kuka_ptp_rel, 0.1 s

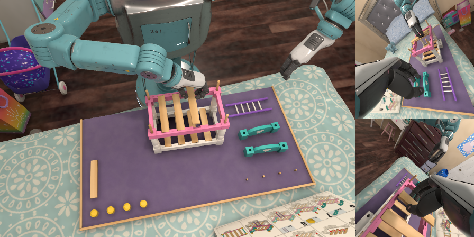R joints 126 22 -96 94 119 -55 -21, 520 28 230, 0 0 -100, 4 100 0, 20, tips 15 30 124, 24 65 125, 6 65 125. L joints 124 77 -84 100 118 -79 -34, 514 346 263, 0 0 -100, -50 87 0, 26, tips 16 -27 124, 24 -67 125, 6 -67 126. Torso joints 123. Base. Camera 916 -65 876, -45 5 -89, 18 98 -3

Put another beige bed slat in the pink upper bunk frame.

R: PTP_REL {A1 -0.55, A2 -0.04, A3 -0.25, A4 0.23, A5 -0.61, A6 0.52, A7 0.14}
R: GRIP(4.8)
L: PTP_REL {A1 -0.03, A2 -0.02, A3 -0.01, A4 -0.05, A5 0.00, A6 0.01, A7 -0.04}
L: GRIP(25.6)
